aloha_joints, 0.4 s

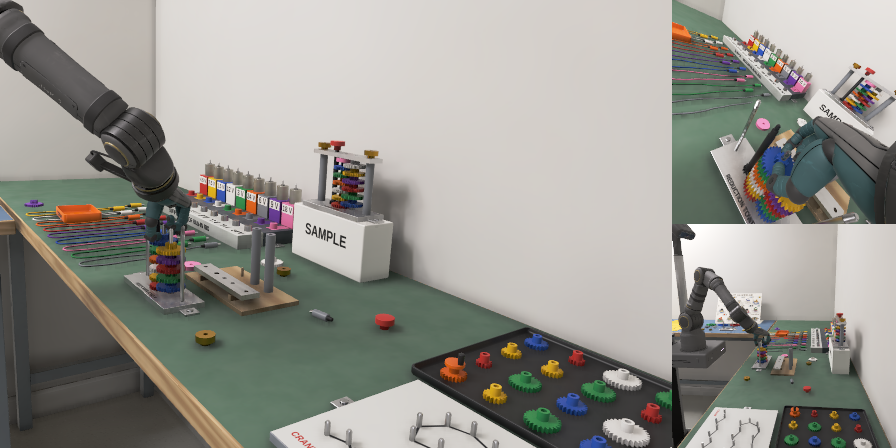R joints 15 22 -19 107 61 57 -88, 474 -108 89, -5 26 -96, 92 38 5, 6, tips 15 26 90, 15 51 92, 5 37 57. Torso joints 521. Base. Camera 124 -975 333, 61 76 -22, 78 -62 7
[0.268, 0.383, -0.337, 1.862, 1.067, 0.992, -1.536, 0.07, 0.015, 0.026, 0.090, 0.015, 0.051, 0.092, 0.005, 0.037, 0.057, 0.521, 0.000, 0.000, 0.000]

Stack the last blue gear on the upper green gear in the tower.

[0.261, 0.356, -0.344, 1.849, 1.038, 1.010, -1.496, 0.11, 0.015, 0.024, 0.090, 0.015, 0.052, 0.092, 0.005, 0.037, 0.056, 0.521, 0.000, 0.000, 0.000]
